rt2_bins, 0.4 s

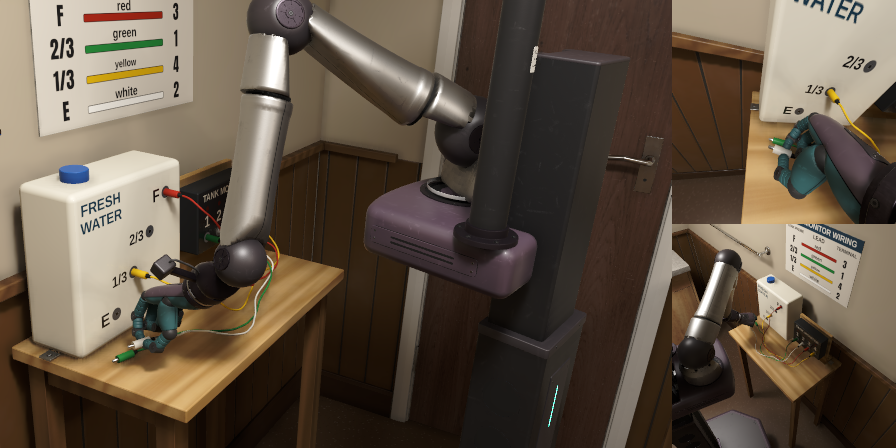R 358 425 839, 13 36 -92, 98 -19 7, 0, tips 18 37 106, 18 58 108, 7 44 63, -10 41 56, -22 41 51. Base. Camera -423 996 1420, 56 -75 -35, -78 -62 8

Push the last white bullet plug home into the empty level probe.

0 134 116 136 121 116 72 255 128 127 128 127 128 128 128 128 128 128 129 127 128 128 128 128 128 128
